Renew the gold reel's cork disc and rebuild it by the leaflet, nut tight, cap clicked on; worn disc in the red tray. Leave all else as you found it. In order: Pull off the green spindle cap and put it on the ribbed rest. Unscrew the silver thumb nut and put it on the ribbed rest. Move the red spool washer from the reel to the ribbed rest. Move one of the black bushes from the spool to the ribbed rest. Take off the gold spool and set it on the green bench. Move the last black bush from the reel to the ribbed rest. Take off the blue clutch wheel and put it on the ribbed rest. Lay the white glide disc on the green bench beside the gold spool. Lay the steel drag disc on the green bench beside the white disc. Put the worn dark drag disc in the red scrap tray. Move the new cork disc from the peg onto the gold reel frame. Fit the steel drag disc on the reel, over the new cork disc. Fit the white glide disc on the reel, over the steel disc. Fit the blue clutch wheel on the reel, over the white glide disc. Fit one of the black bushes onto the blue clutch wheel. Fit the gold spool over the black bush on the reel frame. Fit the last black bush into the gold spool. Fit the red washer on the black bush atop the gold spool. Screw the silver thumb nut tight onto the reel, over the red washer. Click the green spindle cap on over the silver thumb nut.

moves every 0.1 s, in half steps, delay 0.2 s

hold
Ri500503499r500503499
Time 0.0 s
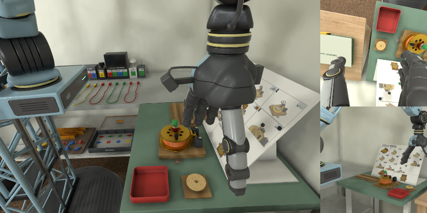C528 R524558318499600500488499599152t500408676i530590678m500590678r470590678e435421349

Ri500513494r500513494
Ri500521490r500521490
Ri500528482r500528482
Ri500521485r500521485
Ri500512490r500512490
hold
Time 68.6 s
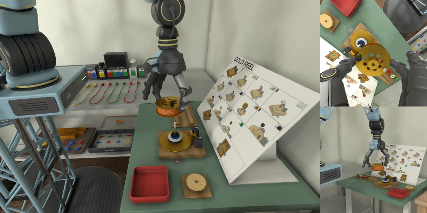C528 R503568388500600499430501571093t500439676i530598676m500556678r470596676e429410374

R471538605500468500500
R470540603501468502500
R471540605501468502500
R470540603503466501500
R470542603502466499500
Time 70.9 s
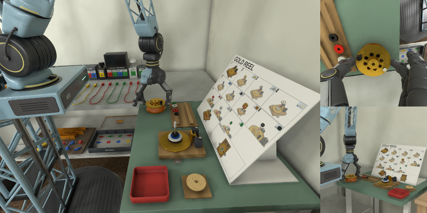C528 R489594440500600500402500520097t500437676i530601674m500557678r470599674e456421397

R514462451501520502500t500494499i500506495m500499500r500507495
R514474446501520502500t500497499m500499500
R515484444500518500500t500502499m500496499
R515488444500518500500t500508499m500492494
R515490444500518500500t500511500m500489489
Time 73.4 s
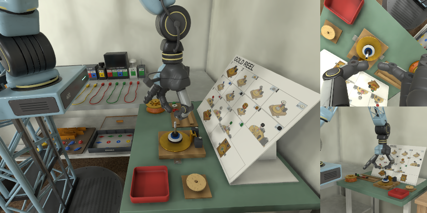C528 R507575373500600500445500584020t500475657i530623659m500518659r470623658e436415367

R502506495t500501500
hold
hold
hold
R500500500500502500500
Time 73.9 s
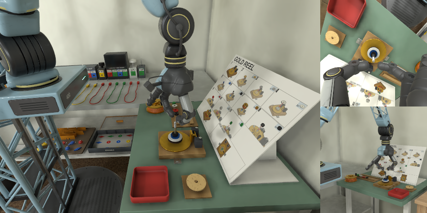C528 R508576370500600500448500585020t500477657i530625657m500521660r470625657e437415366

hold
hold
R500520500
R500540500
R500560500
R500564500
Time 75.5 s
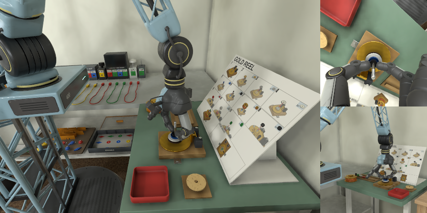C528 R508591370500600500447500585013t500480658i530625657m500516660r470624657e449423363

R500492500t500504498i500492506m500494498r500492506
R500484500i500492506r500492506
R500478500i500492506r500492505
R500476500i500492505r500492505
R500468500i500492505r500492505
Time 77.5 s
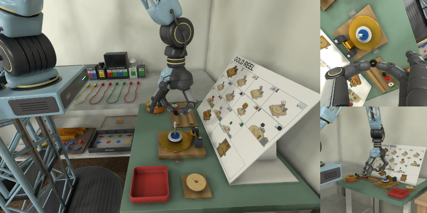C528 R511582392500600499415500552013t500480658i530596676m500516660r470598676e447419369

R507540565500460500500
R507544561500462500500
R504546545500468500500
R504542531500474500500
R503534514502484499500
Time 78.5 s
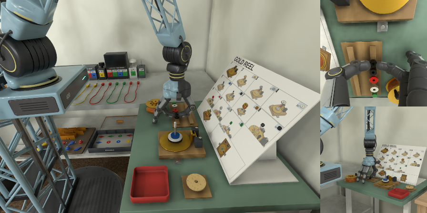C528 R513600412500600500400500506013t500480658i530596676m500516660r470598676e466432375

Rt500502499m500497499
R498498501t500499500m500499500
Rm500501500
R500496500
R501480497500504500500t500498500i500504498m500503500r500503498
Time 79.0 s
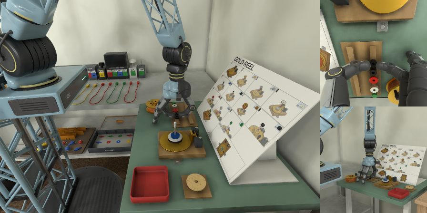C528 R513600412500600500400500506013t500480658i530596676m500516660r470598676e466432375

R501460493500512500500t500499500i500516491r500515491
R498444477499522498500t500496500i500517490m500505500r500520487
R492436457500532500500t500494500i500516490m500507500r500520486
R491438440500538500500i500513490r500514489
R490442429500540500500i500512491r500509493
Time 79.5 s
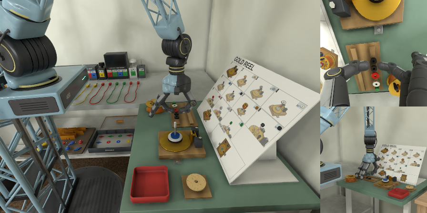C528 R513590408500600500402501520021t500476658i530612667m500521660r470615665e457425373

R492450424500540500500r500505496
R491452422501540502500i500505496r500503498
R490452420501540502500i500502498
R491454422500540500500
R490460425500540500500
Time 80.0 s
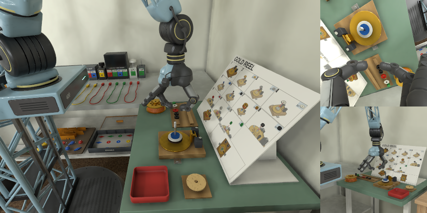C528 R510578391500600500413500550029t500473658i530624657m500525660r470625657e444418369

R490472429498540501500i500503497
R494496438498540501500
R495522453500538500500
R498552468500532500500
R498572483500524500500i500504496
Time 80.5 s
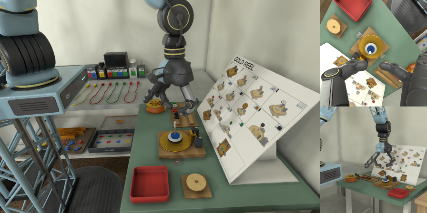C528 R508573373500600500439500579029t500472658i530622660m500525660r470625657e435414366

R500582496498514501500
R500576500
R500554500
R498534501
R498516501
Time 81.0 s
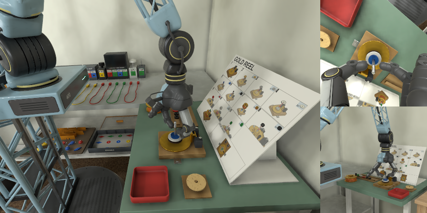C528 R508591370500600500449500586029t500472658i530622660m500525660r470625657e448423363

R500508500
R502502499
hold
hold
hold
R498500501500498500500t500504500i500503497m500496500
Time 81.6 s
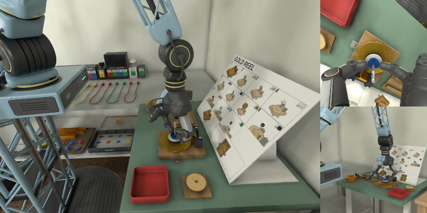C528 R508593370500600499449500586029t500472658i530622660m500525660r470625657e450424363

Rt500505500m500495500
R500500500500498500500m500495500
Rt500504500m500495500
Rt500500499i500503497m500497498
Rt500502498i500500499m500494497r500497503
Ri500495504m500493496r500492507
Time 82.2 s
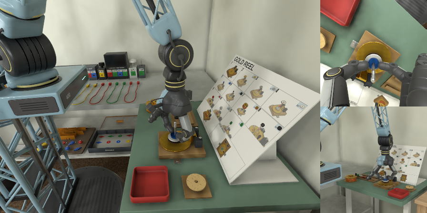C528 R508593370500600499447500585023t500476659i530621660m500522661r470625657e450424363

R500498500t500503498i500493506r500491508
R500492500t500504498i500494505m500493497r500491507
R500484500i500495503m500494498r500491507
R500480500t500505498i500496503r500492505
R499478498r500493505
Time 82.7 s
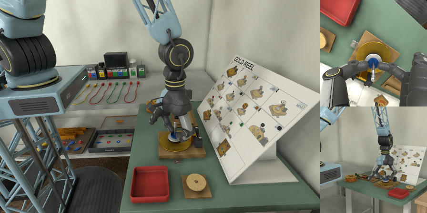C528 R508592370500600499448500585022t500475658i530611668m500520660r470614666e449423363

R499474498i500501499m500493498
R500464500m500493497r500495503
R500450500502500499500r500498501
R498442501i500497502
R500444500i500495503r500498501
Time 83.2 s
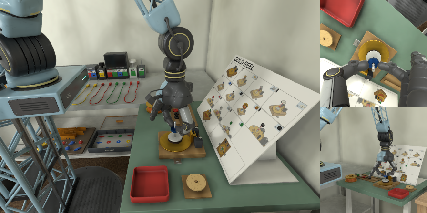C528 R508585370500600499447500585022t500476658i530608670m500521661r470605672e445420364

R499452503500498500500
R503470510500490500500i500498501r500497502
R502488519500482500500i500498501r500497501
R506510535501474502500
R507522547501468502500
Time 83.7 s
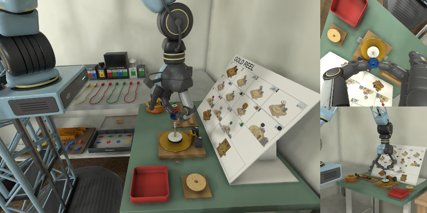C528 R508573372501600500442500582022t500476658i530603673m500521661r470602673e435414366

R510532557500464500500i500498501r500497501
R510536562500462500500r500495502
R510540562500462500500
R509540560500462500500
R509542560499462498500i500498501r500498501
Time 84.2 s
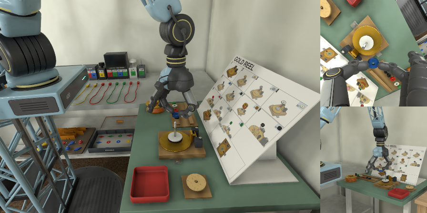C528 R511581386500600500420500560022t500476658i530601674m500521661r470597675e444419366

R509542560500462500500
R508546558500464500500
R507548550500464500500
R505546538500470500500
R504540522502476499500
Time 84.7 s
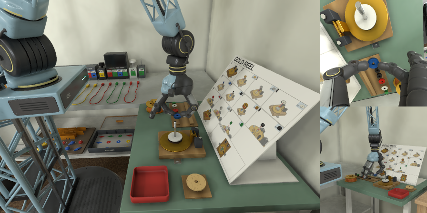C528 R513593400500600500405500530022t500476658i530599675m500521661r470595676e457427369

R503532510502486499500
R502522504
R501512502499500498500
R500508500
hold
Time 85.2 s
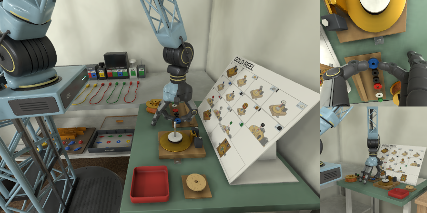C528 R513600404500600500402500519022t500476658i530599675m500521661r470595676e464432370

hold
hold
hold
hold
hold
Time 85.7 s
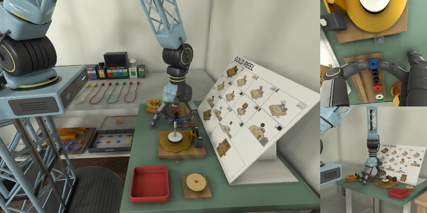C528 R513600404500600500402500519022t500476658i530599675m500521660r470595676e464432371

R500500500
R500498500
hold
hold
hold
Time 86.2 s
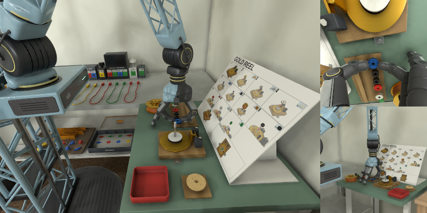C528 R513600404500600500402500519022t500476658i530599675m500521660r470595676e464431371

Rt500502499m500496499
R500498500t500500499m500499500
Rt500499500m500501500
R500496500
R499486498500502500500t500498500m500502499
R498474496500506500500t500499500i500510494m500502500r500512494
R497462490500514500500t500496500i500515491m500505500r500517491
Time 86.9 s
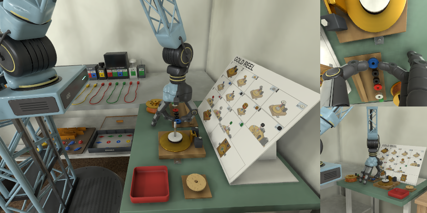C528 R513600404500600500402500519022t500475658i530599675m500521660r470595676e464431371

R497458479500524500500t500493500i500520487m500508500r500517490
R495456467500532500500t500490501i500516488m500511500r500516489
R492458455500536500500i500507494r500514489
R492462446501538502500t500495500i500505496r500511491
R491468440501538502500i500505496
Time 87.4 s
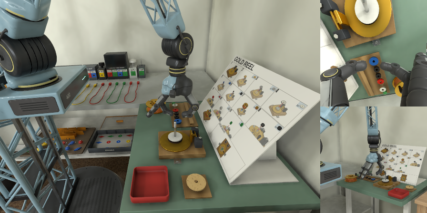C528 R512590399501600500407501537039t500468658i530618663m500530660r470615664e453424369

R490470438500538500500i500508493r500503497
R490472438500536500500t500499500i500505496r500502499
R490474438500536500500
R490476438500536500500
R490480443500536500500
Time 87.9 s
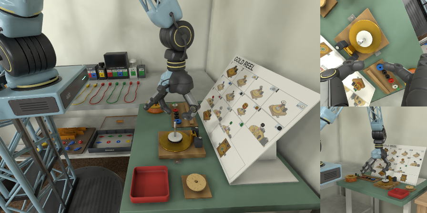C528 R510582384500600500425500566046t500464658i530624657m500534660r470625656e443419366

R491486449500534500500
R495498462500528500500
R498510477500520500500
R499532489
R500552496
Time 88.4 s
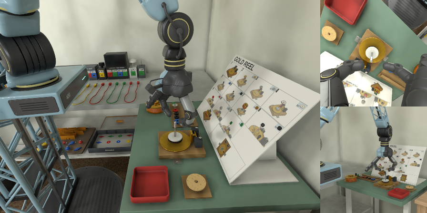C528 R508579371500600500446500584046t500464658i530624657m500534660r470625657e439417364

R500564500498500501500
R501562502
R500546500
R500528500
R498512501
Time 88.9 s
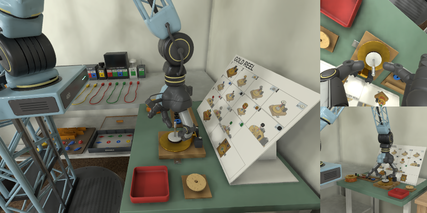C528 R508592370500600500449500586046t500464658i530624657m500534660r470625657e450424362

R498506501
hold
hold
R500500500
hold
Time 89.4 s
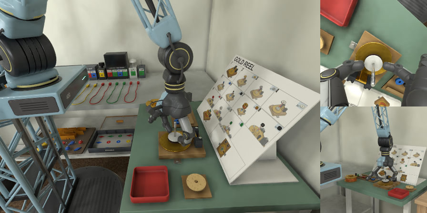C528 R508595370500600500449500586046t500464658i530624657m500534660r470625657e451425363

hold
R500500500500498500500t500502500m500496500
Rt500503500m500495500
R500500500500498500500m500495500
Rm500499500
Rt500504499i500499501m500496498r500499501
Rt500505499i500496504m500495498r500496503
Ri500494505m500494498r500494505
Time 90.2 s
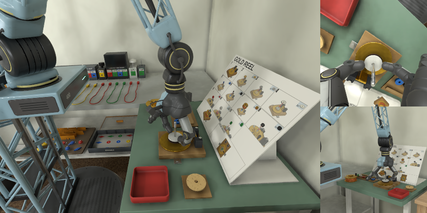C528 R508595370500600500447500585043t500466658i530624657m500531661r470625657e451425362

R500500500i500494505r500494505
R500494500i500496503r500492506
R500486500
R500480500
R500478500t500505498i500501499m500493497r500494504
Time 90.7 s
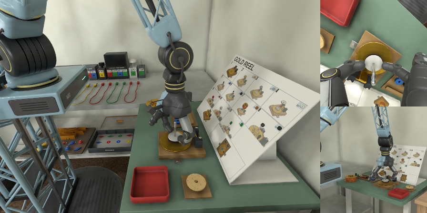C528 R508593370500600500447500585041t500467658i530613666m500531660r470615665e450424362

R501472502i500501499m500492497r500493505
R498464501t500506498i500499500m500491497r500492505
R498452501m500490497r500492505
R500442500t500507497i500500499
R500438500i500502499r500494503
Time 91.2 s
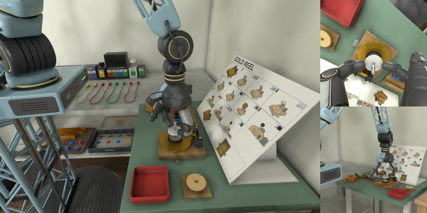C528 R508585370500600500447501585041t500467658i530607671m500531660r470605671e444420363

R499442503501498502500
R493460512501490502500i500503498m500490496r500495502
R485482525500482500500r500495502
R474506546500472500500
R463524565500466500500
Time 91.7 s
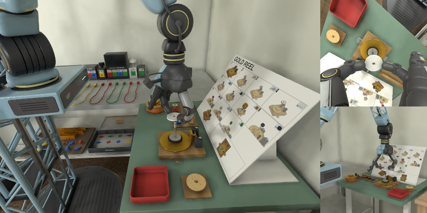C528 R507574372500600500444500583041t500467658i530607671m500531661r470599674e435415365

R457538576500464500500
R454544580500462500500
R453546581501462502500
R453548583501462502500
R453548583502462499500
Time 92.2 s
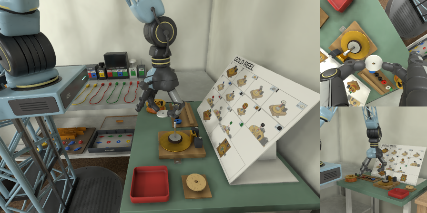C528 R496583391500600499420500559041t500467658i530605672m500531661r470596676e439415371

R453548581502462499500
R454550575500464500500
R460552568500466500500e553524550
R471552554500470500500e552528544
R479550535501476502500e549530541
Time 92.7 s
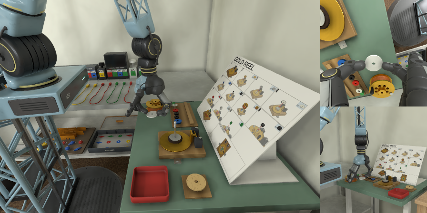C528 R485595410500600499405501530041t500467658i530605672m500531661r470596676e451419383

R491538518501486502500e539522534
R496526506e525514524
R500514500e513508514
R501508497e506504508
Re502500504
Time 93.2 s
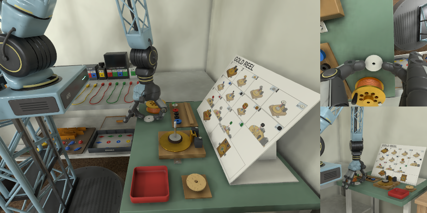C528 R482604415499600500402499519041t500467658i530605672m500531660r470596676e459424391

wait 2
Rt500504499i500502499m500494499
Rt500501500i500501500m500499500
Rt500499500m500501500
R502496499
R502480499501504497500t500498500m500502500
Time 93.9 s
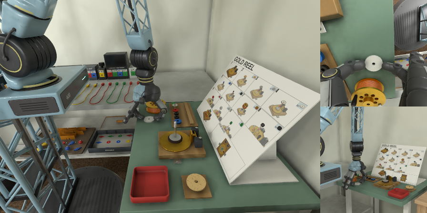C528 R482604415499600500402499520041t500467658i530605672m500531660r470596676e459424391

R504460494501510497500t500501499i500517487m500499500r500529481
R516442472500520500500t500504499i500519485m500496499r500527483e444466458
R529434450500530500500t500502500i500518485m500499501r500525483e435462458
R540438432500536500500m500499500r500509493e438468455
R544446421500538500500t500503499i500506495m500497499r500501500e448478452
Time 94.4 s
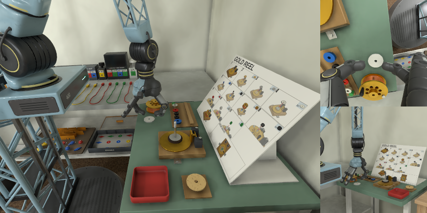C528 R485594410500600500405500532038t500468658i530617664m500530659r470621660e449418384

R549452414501540502500t500501500i500505496m500499500r500501499e457488452
R550452411501540502500t500501500i500505496e462490458
R550452411500540500500t500499501i500505496r500502498e467492465
R551454413499538498500t500499500
R550462416500538500500t500499500
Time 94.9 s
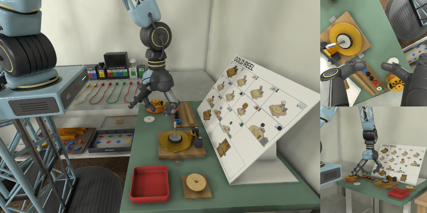C528 R497581389500600500422500562037t500469658i530623659m500529660r470622659e437414373

R546472420500538500500
R537496435498536501500
R527520454497530499500r500503497
R514550478497520499500
R505570491
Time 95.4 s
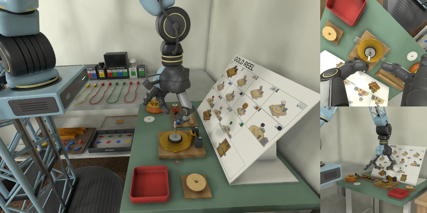C528 R507577371500600500445499584038t500468658i530625657m500529660r470622659e438415367

R500578500500502500500
R501570502
R498550501r500504496
R498532501
R500516500
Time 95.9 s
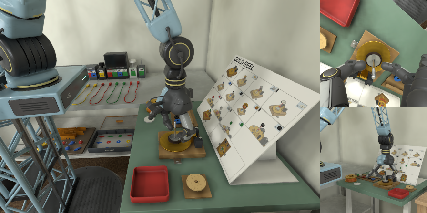C528 R508594370499600500449499586038t500468658i530625657m500529660r470622659e451424364

R500508500
hold
hold
hold
hold
R500500500500498500500t500504500m500497500r500503498
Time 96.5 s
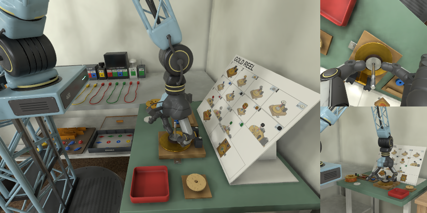C528 R508596370500600500449500586037t500468658i530625657m500529660r470622659e453425364

Rt500505500m500496500
R500500500500498500500m500495500
Rt500500499m500498500r500501499
Rt500502499i500497503m500495498r500497503
Ri500494505r500493506
Rt500503499i500493506m500495498
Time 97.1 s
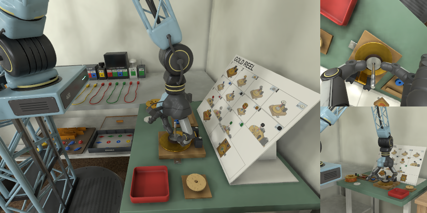C528 R508596370500600500447500585034t500470658i530624657m500528660r470624657e453425364

hold
R499494498i500494504r500495504
R499486498r500494504
R500480500t500504498i500495504m500495498r500494504
R500478500i500492505m500494498r500495504
